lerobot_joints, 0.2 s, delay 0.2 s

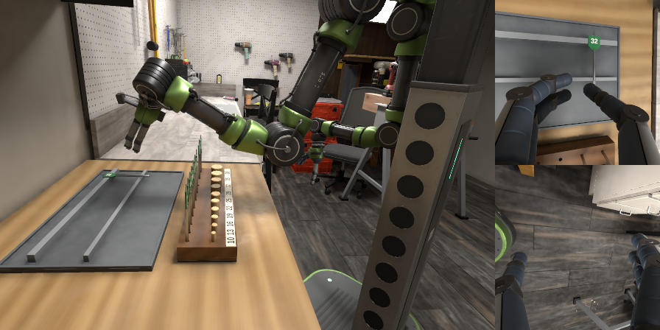R joints 5 -10 100 12 -106 19, 416 -229 691, 37 -5 -93, 84 -41 36, 126, tips 0 -75 146, 12 74 147, -12 74 147. L joints 57 15 106 55 -98 91, 470 589 947, 43 19 -88, 69 -69 19, 14, tips 0 16 145, 12 -15 146, -12 -15 147. Torso joints 595. Base. Camera -289 910 1177, 66 -67 -34, -70 -71 6
{"right_j1.pos": 5.0, "right_j2.pos": -10.3, "right_j3.pos": 100.4, "right_j4.pos": 12.2, "right_j5.pos": -105.9, "right_j6.pos": 19.0, "right_grip.pos": 100, "right_thumb_x.pos": 0.0, "right_thumb_y.pos": -74.9, "right_thumb_z.pos": 145.6, "right_index_x.pos": 11.5, "right_index_y.pos": 73.7, "right_index_z.pos": 146.7, "right_middle_x.pos": -11.5, "right_middle_y.pos": 73.7, "right_middle_z.pos": 146.7, "left_j1.pos": 56.9, "left_j2.pos": 15.2, "left_j3.pos": 106.3, "left_j4.pos": 55.2, "left_j5.pos": -98.3, "left_j6.pos": 91.4, "left_grip.pos": 11, "left_thumb_x.pos": 0.0, "left_thumb_y.pos": 16.2, "left_thumb_z.pos": 145.4, "left_index_x.pos": 11.5, "left_index_y.pos": -15.1, "left_index_z.pos": 146.3, "left_middle_x.pos": -11.5, "left_middle_y.pos": -14.6, "left_middle_z.pos": 146.6, "t1.pos": 594.7, "forward.pos": 0.0, "left.pos": 0.0, "turn_left.pos": 0.0}

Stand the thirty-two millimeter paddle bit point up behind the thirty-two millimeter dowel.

{"right_j1.pos": 5.0, "right_j2.pos": -10.4, "right_j3.pos": 100.5, "right_j4.pos": 12.1, "right_j5.pos": -105.9, "right_j6.pos": 19.0, "right_grip.pos": 100, "right_thumb_x.pos": 0.0, "right_thumb_y.pos": -74.8, "right_thumb_z.pos": 145.6, "right_index_x.pos": 11.5, "right_index_y.pos": 73.6, "right_index_z.pos": 146.7, "right_middle_x.pos": -11.5, "right_middle_y.pos": 73.6, "right_middle_z.pos": 146.7, "left_j1.pos": 49.4, "left_j2.pos": 32.1, "left_j3.pos": 74.0, "left_j4.pos": 50.5, "left_j5.pos": -95.7, "left_j6.pos": 98.6, "left_grip.pos": 11, "left_thumb_x.pos": 0.0, "left_thumb_y.pos": 17.0, "left_thumb_z.pos": 145.3, "left_index_x.pos": 11.5, "left_index_y.pos": -15.2, "left_index_z.pos": 146.2, "left_middle_x.pos": -11.5, "left_middle_y.pos": -14.0, "left_middle_z.pos": 146.6, "t1.pos": 594.6, "forward.pos": 0.1, "left.pos": 0.0, "turn_left.pos": 0.0}
